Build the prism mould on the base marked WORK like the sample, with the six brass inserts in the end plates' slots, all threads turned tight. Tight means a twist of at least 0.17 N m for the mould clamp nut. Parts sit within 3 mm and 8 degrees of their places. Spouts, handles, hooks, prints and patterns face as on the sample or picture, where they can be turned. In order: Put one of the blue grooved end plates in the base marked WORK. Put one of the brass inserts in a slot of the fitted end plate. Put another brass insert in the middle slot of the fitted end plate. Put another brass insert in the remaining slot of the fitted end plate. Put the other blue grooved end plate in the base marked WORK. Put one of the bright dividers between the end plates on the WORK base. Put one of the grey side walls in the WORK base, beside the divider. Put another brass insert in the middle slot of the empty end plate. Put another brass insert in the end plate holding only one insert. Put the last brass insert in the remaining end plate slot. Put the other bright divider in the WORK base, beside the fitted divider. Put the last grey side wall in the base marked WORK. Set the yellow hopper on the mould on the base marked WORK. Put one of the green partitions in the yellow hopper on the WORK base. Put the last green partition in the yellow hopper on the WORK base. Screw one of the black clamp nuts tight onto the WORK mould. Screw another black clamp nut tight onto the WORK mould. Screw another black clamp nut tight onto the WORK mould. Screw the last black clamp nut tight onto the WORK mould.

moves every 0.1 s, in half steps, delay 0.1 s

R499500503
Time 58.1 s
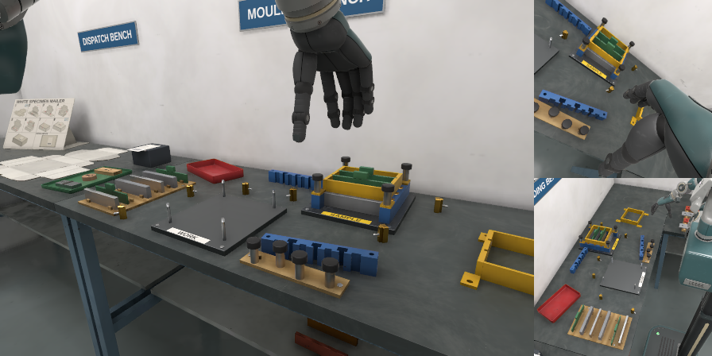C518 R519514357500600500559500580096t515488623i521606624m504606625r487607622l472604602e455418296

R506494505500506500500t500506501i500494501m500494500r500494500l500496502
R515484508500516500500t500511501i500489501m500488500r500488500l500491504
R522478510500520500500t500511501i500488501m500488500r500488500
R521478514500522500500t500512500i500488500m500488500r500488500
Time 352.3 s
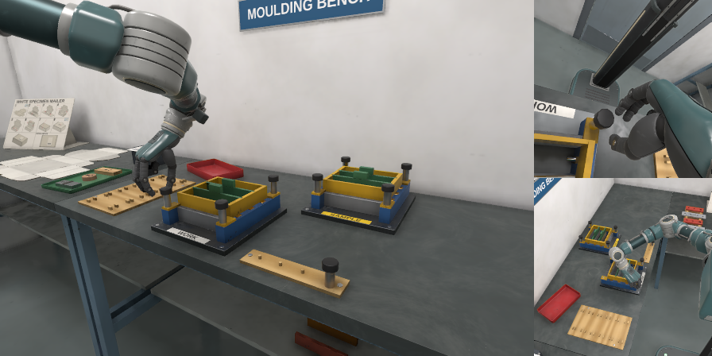C518 R434561427501600498421500439028t511524624i523567626m506567625r490540566l479539559e459488370

R575500458i500501500
R582500502t517505502i500501500
R534500534t517507501
R472498553t504502500
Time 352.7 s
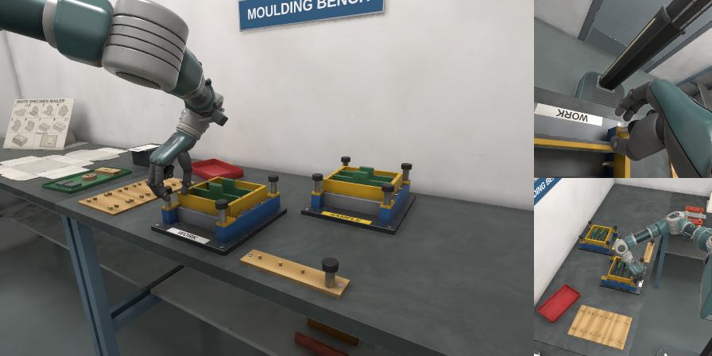C518 R447561423500600498421499439027t513526624i523568626m506568625r490540566l479539559e460487366

R447500565e489510560
R440500575m499499500
R423500547t497497500m495498500
R423500501t497498500m493486497
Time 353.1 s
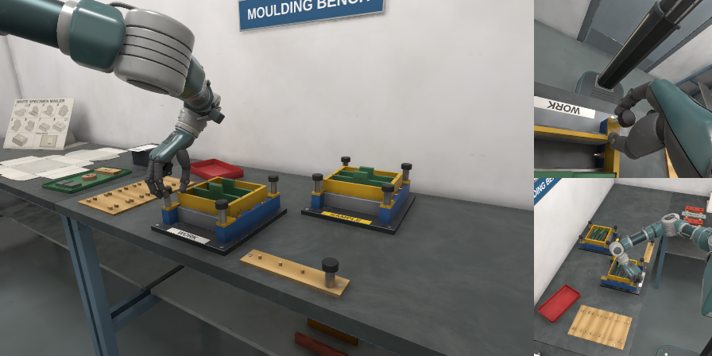C518 R443561429502600496421499438034t518526624i528572626m511580628r490540566l479539559e459488375

R476498472i496493499m497493498
R537496463i500499500m499499500
R543496476m500501500
R516500491
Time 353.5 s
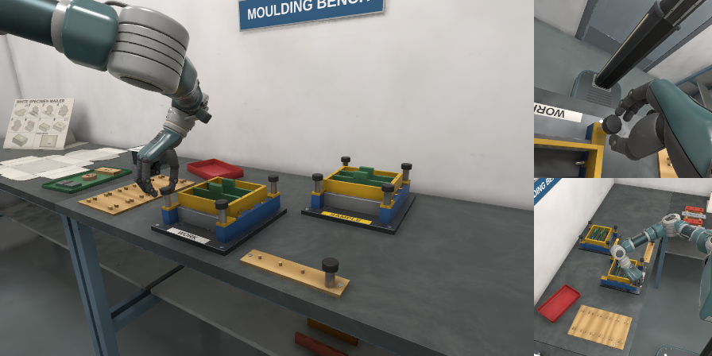C518 R438560428501600498421499439028t515525624i524568626m506568625r490540566l479539559e459488372

hold
R495498504
Rt500503500i500496500m500498500
Rt500505500i500494500m500496500
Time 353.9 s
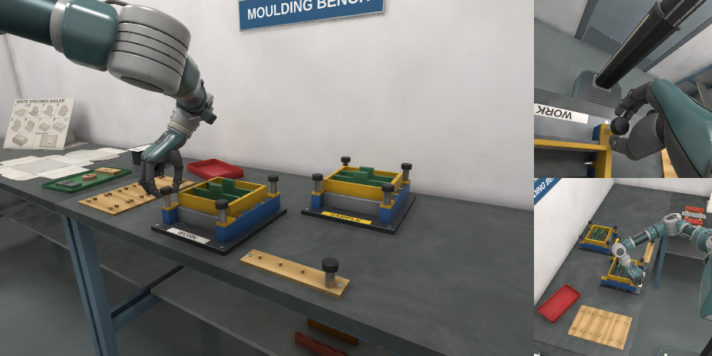C518 R440560427501600498421499439028t515525624i524568626m506568625r490540566l479539559e460488370

R497500499t500505500i500493499m500496500
Rt500499500i500493499m500496500
Rt501508498i499495499m500497499
Rt503524492i498489496m500491496r500501498l500500498
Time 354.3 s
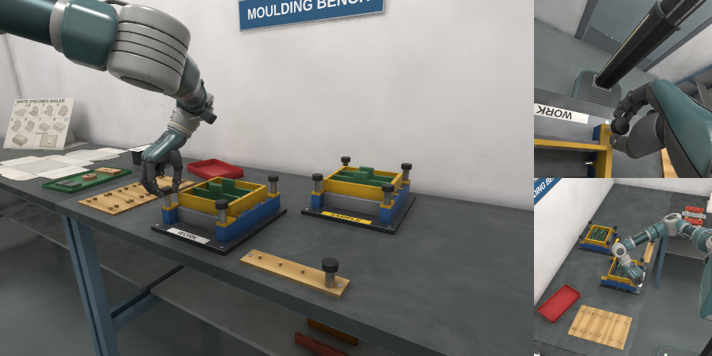C518 R440560427500600498421499439022t515526625i524563626m506564625r490540566l479539559e460488370

Rt505538484i497482493m499485493r500500497l501500497
Rt505541480i496480491m499483491
Ri496479492m499482492r500500497l501501497
Rt505540481r500500497
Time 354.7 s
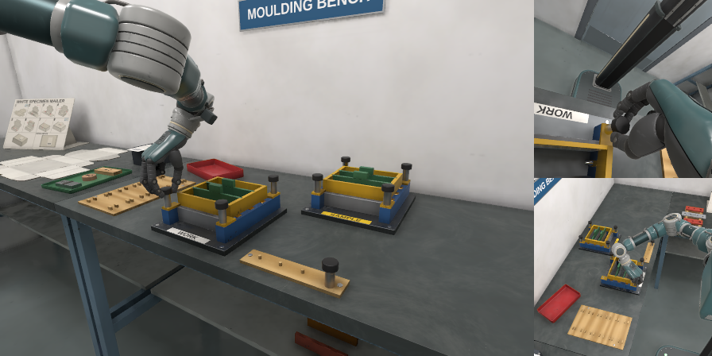C518 R440560427501600498421499439018t515529624i524562625m506564624r490540563l479539557e460488370

Ri497479491r500500497l500500498
Rm500482491r500500497l500500498
R496500499500502500500
R497498499500512500500r500501497l500501498
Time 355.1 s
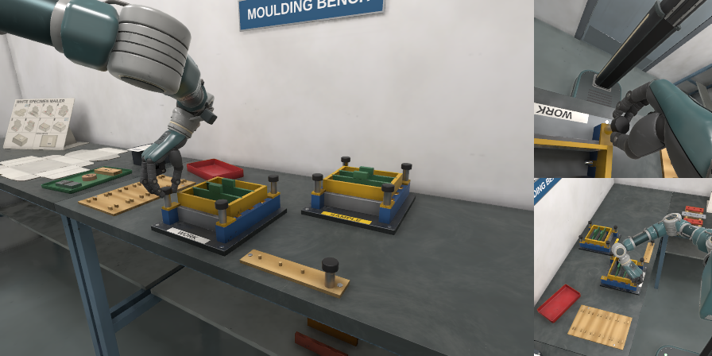C518 R440560427501600498421499439018t515529624i526561625m507563625r491540559l479540554e460488370

R497498499500524500500
R497498499500534500500
R497498499500542500500t506537483i495482493m498483492r499501499l500501499
R496498499500546500500t507530488i495486495m498486494e504492467
